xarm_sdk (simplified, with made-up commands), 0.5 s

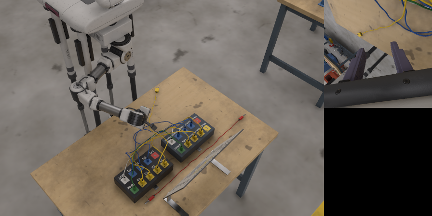R 614 -147 209, -32 59 -74, 24 -71 -66, 46. Base. Camera 1468 -889 1649, -45 45 -77, 70 72 1
arm.set_servo_cartesian([614.4, -147.1, 208.6, -138.2, 5.2, 23.2])
arm.set_gripper_position(354)
base.move(0.0, 0.0, 0.0)

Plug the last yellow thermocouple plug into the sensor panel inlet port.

arm.set_servo_cartesian([614.4, -147.3, 208.6, -138.2, 5.2, 23.2])
base.move(-21.2, 92.3, 0.0)
